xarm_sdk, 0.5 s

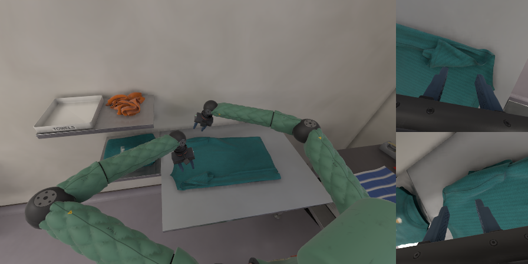R 945 215 166, 22 31 -93, -10 -94 -34, 47. L 637 307 155, -8 -21 -97, -8 98 -21, 49. Base. Camera 33 324 966, 73 -9 -67, -10 -99 2
right.set_servo_cartesian([945.4, 214.7, 165.6, -160.0, -10.0, -10.0])
right.set_gripper_position(361)
left.set_servo_cartesian([636.8, 306.7, 154.9, -168.0, -5.2, -176.7])
left.set_gripper_position(376)
base.move(0.0, 0.0, 0.0)

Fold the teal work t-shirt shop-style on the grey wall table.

right.set_servo_cartesian([946.6, 126.9, 200.7, -162.9, -10.0, -7.7])
right.set_gripper_position(384)
left.set_servo_cartesian([651.1, 272.2, 186.8, -167.5, -2.9, -178.8])
left.set_gripper_position(380)
base.move(0.0, -0.1, 0.0)
